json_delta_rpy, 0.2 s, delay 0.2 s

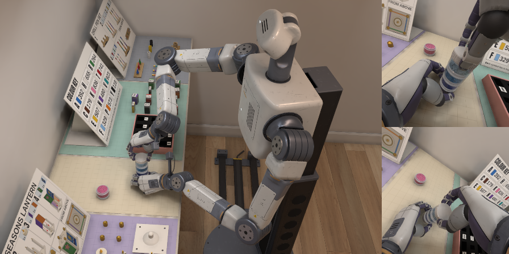R 490 -127 930, 0 0 -100, 91 -41 0, 41, tips 14 18 124, 24 74 125, 6 76 125, -10 43 56, -22 41 51. L 489 -123 823, 15 -78 -60, -98 -19 0, 43, tips 15 -17 124, 23 -75 125, 6 -75 125, -10 -43 56, -22 -42 51. Base. Camera 574 1041 2192, -17 -71 -69, -98 20 3

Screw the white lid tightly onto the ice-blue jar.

{"right": {"position": {"x": -0.2, "y": 0.3, "z": 0.0}, "rotation": {"roll": -0.2, "pitch": -0.2, "yaw": -5.4}, "grip": 0.27}, "left": {"grip": 0.30}}
